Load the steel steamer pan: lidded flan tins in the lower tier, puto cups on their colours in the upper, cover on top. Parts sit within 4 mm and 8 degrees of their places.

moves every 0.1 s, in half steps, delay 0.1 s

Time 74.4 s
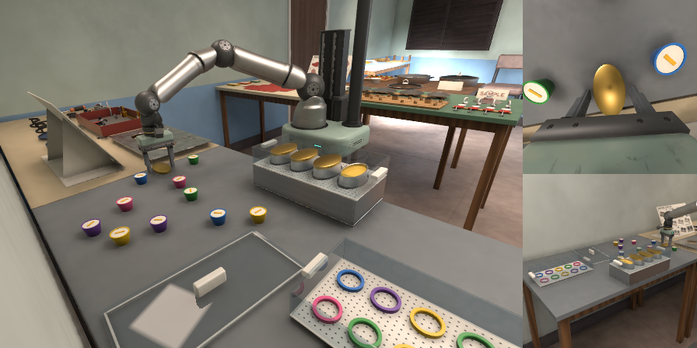C526 R407602475500600500420500440071e463511539

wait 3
R500500500500500500496
hold
hold
R500482500
R502458500
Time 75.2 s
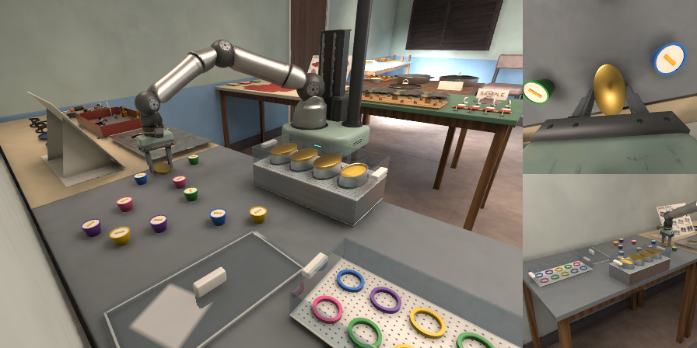C526 R407602475500600500420500440056e463511539

R511424496500502500500e516464507
R524398489502506500500e526448505
R548394476500512500500e536434499
R572406465500520500500e544430495
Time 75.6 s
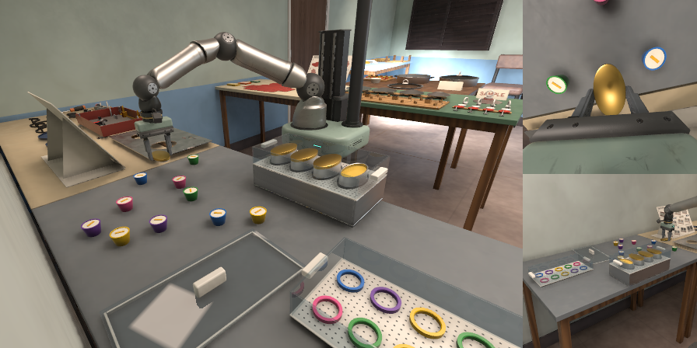C526 R410587474500600500419500441056e467503540

R591428457500526500500
R602448450500528498500
R611468446500530498500
R613482446500530500500
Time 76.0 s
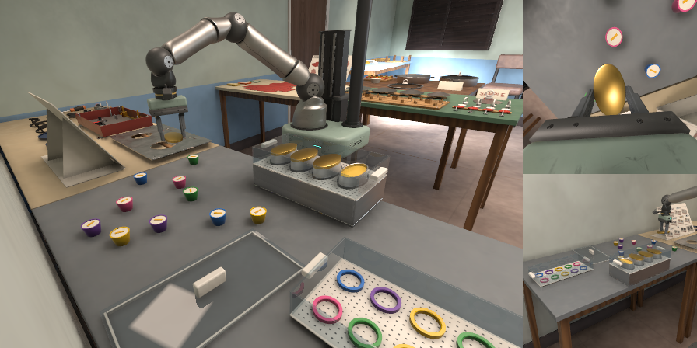C526 R429570465500600500410499457056e478488538

R615488444500532500500e543460471
R615492444500532498500e541468469
R615494445500532498500e542470465
R615494445500532498500e545474462
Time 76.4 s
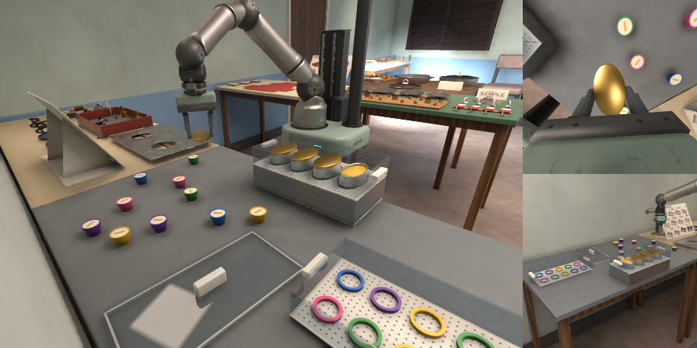C526 R452567454499600500403499477056e488478532

R615494445500532500500e545478460
R615494445500532500500
R615494444500532498500
R615494444500532498500
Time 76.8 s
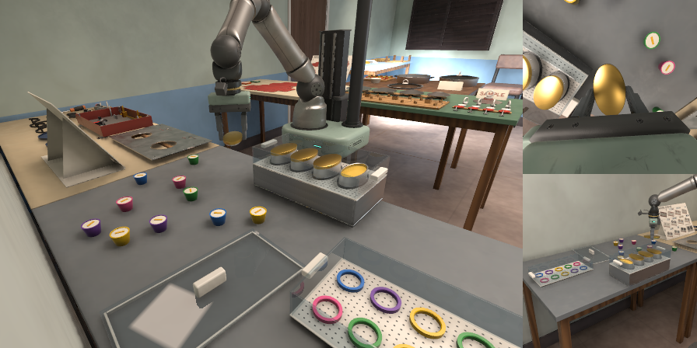C526 R478566442499600500400499502056e499473523

R615494444500532500500
R615494445500532500500
R615494445500532500500e537502451
R615494445500532500500
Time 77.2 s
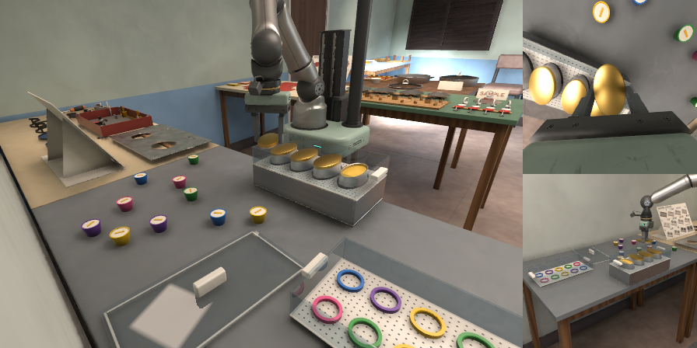C526 R507565429500600500404500529056e509471512

R613496446500532500500
R615498444500532498500
R615506444498532498500
R611514446498530500500
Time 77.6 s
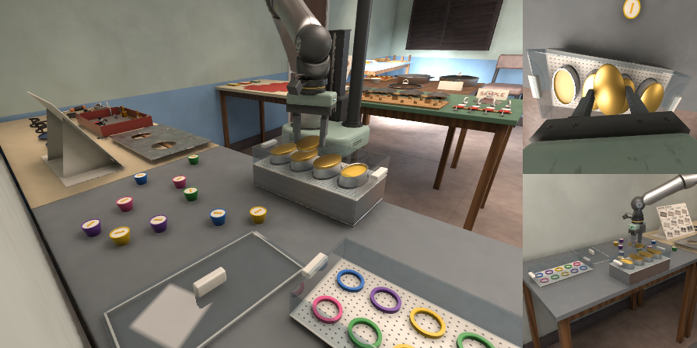C526 R533564417500600501415500552056e519473500

R595526456500526500500e537530443
R572536465500520500500e527532452
R541536479498512500500
R517530492
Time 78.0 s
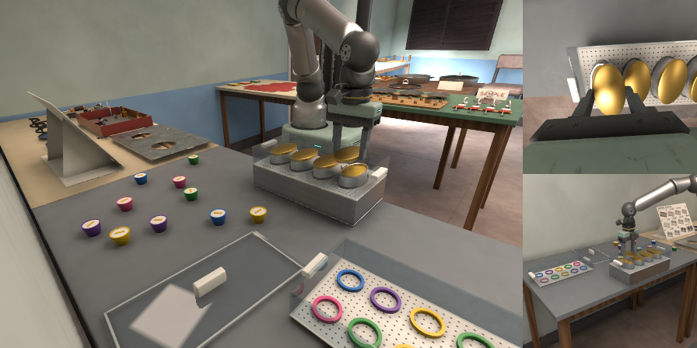C526 R552568408500600501426499567056e528480487

R502516500
R500506500500500498500
hold
hold
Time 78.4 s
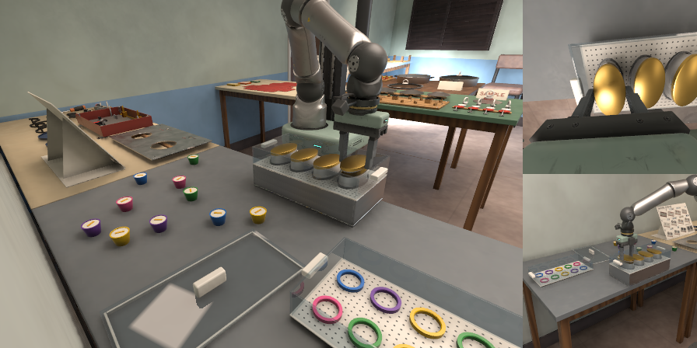C526 R556573406500600500428500569056e529481485

R498506500
R498512500
R500516500502500500500
R500514500
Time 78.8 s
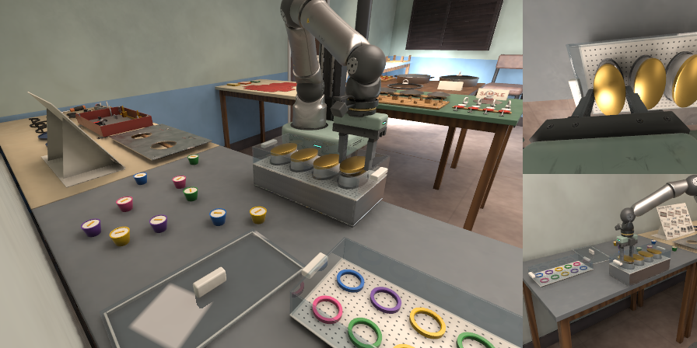C526 R556575406500600500428500569056e529482485

R500512500
R500508500
hold
R500504500
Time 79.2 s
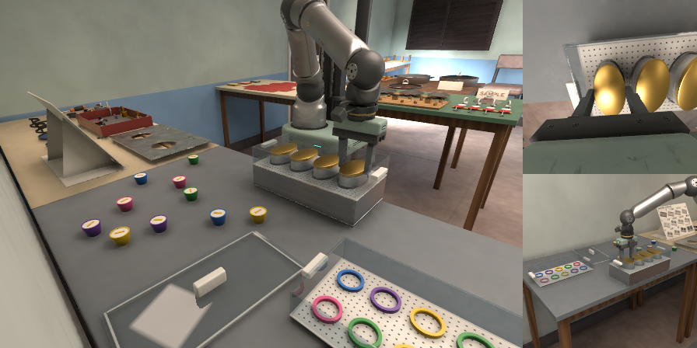C526 R556577406500600500428500569056e528483484

hold
hold
R500500500500500500500
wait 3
R500500500500500500510
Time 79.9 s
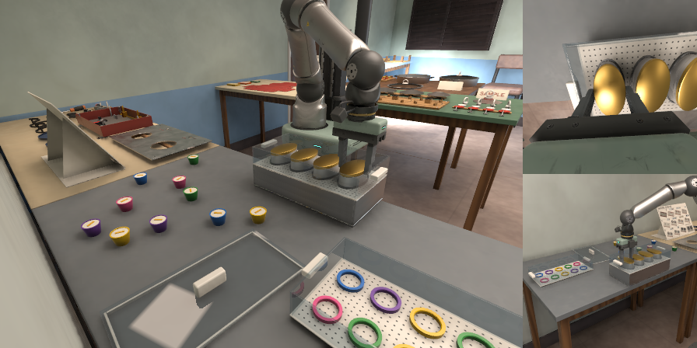C526 R556577406500600500428500569056e528483484

R500500500500500500507
hold
hold
hold
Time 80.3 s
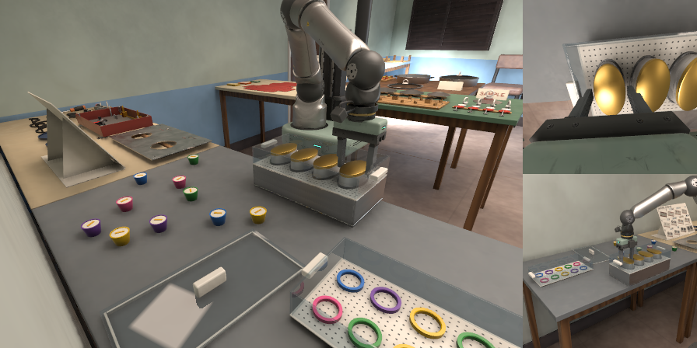C526 R556577406500600500428500569063e528483484

hold
R500486500
R496468499500496500500
R482446491500482500500
R464436483500466502500
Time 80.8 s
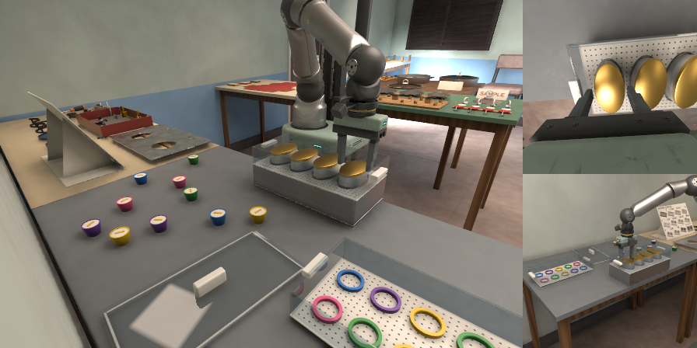C526 R556574406500600500427500568063e529481485

R452452477500452502500
R445476473500446500465
R441494471500444500500
R441500473500444500500
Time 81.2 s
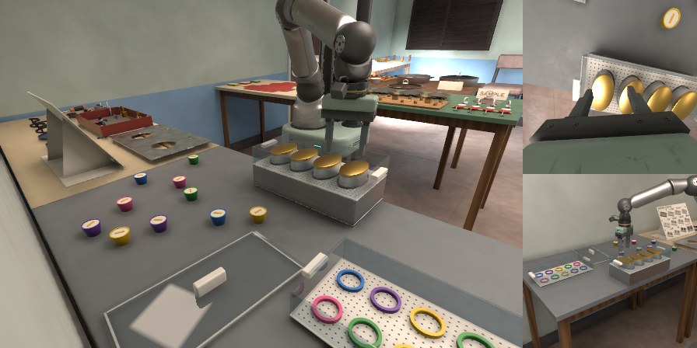C526 R546563401500600500409500541055e524483486

R443504473500444500500e464536483
R443504471500442500500
R441504471500442500500
R443504473500444500500
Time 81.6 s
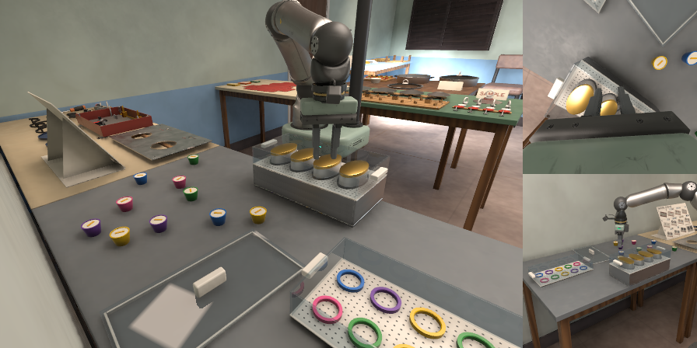C526 R533564394500600500400500498028e516490482

R443510473500444500500
R443516471498442500500
R443524471498442500500
R446536474500446500500
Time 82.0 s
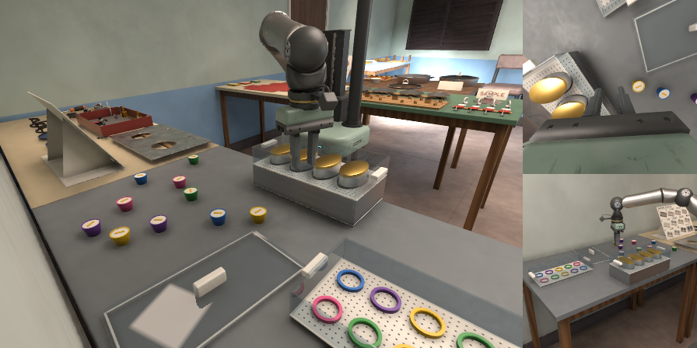C526 R520566388500600500411500455028e512499478

R457552480500458500500
R470560486498470502500
R486550491498484502500
R495532497
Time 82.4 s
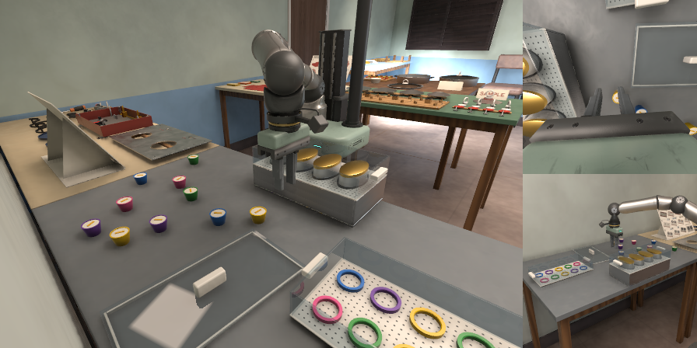C526 R511576383500600500430500429028e509509474

R500514500500500500500e492510500
hold
hold
hold
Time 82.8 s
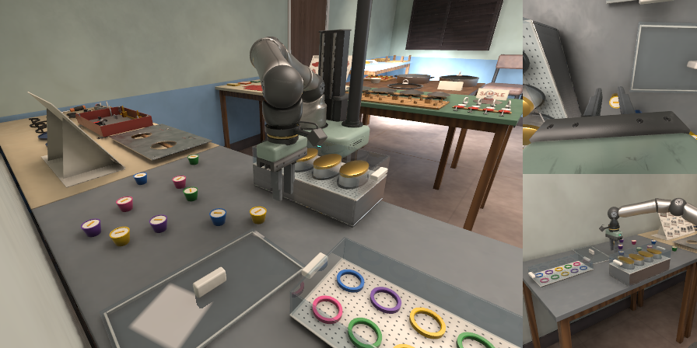C526 R510581383500600500432500427028e507512473

hold
B500506500
B500516500
B500528500
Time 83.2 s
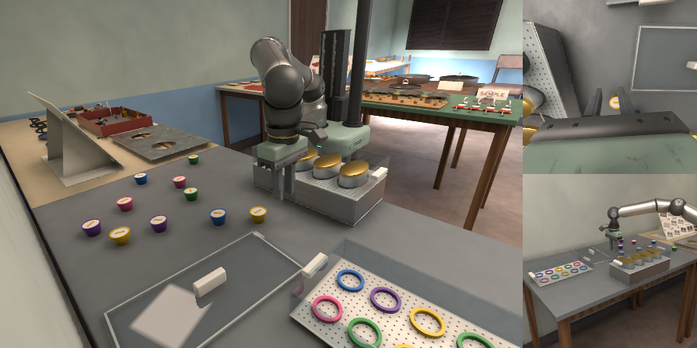C526 R511580382500600500431500427028e508512473

B500538500
B500547501
B500554501
B500560500
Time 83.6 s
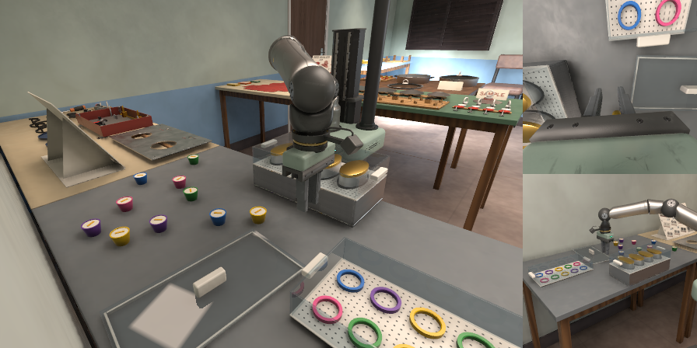C526 R524581369500600500432500427028e519512461

B501563500
B501564501
B500563501
B500561500
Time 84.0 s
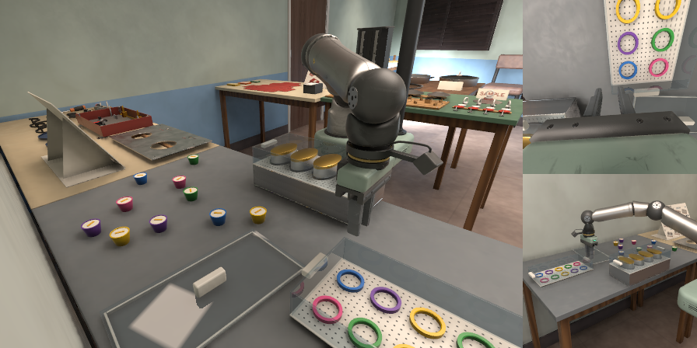C526 R545581349500600500432500427028e539512442

B500556500
B500550500
B500541501
B500531501
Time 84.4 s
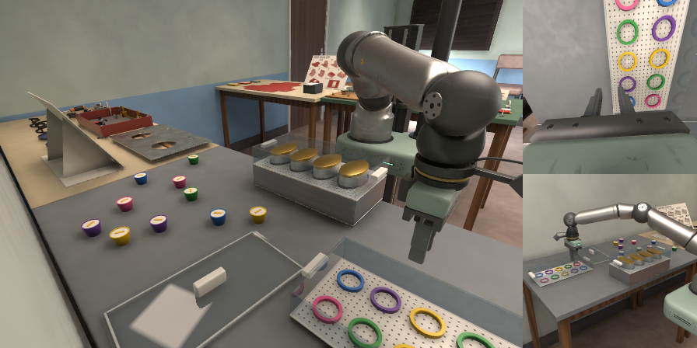C526 R562581332500600500432500427028e557512424

B501521500
B500510500
hold
R500498502
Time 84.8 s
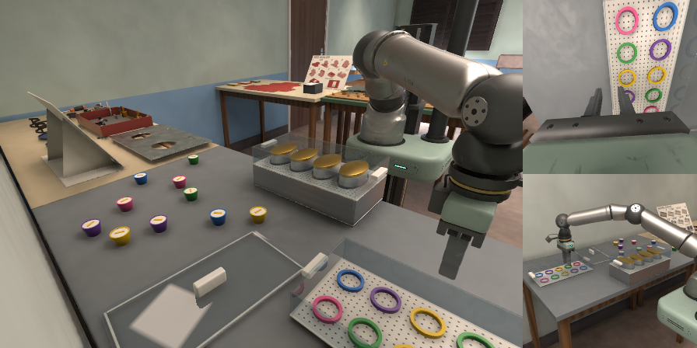C526 R568581327500600500432500427028e565512417

hold
hold
hold
hold
